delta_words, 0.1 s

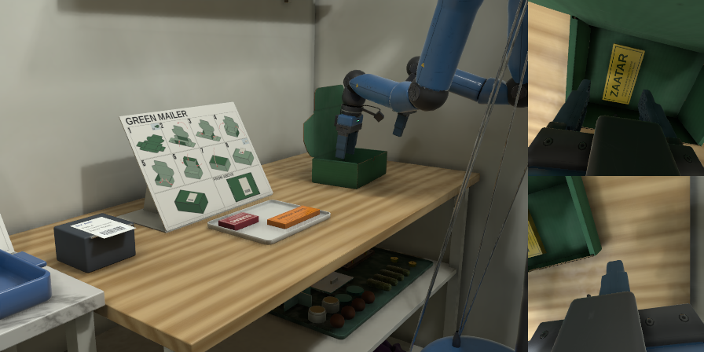R 454 293 1820, -20 97 16, 61 0 79, 0. L 258 337 1696, -11 99 7, 52 -1 85, 68. Base. Camera 1255, 0 24 97, 100 0 0

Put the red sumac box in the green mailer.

R near 1 tipaway 0 L left 28 up 29 near 38 tipaway 3 ccw 8 tipleft 3 B500500500
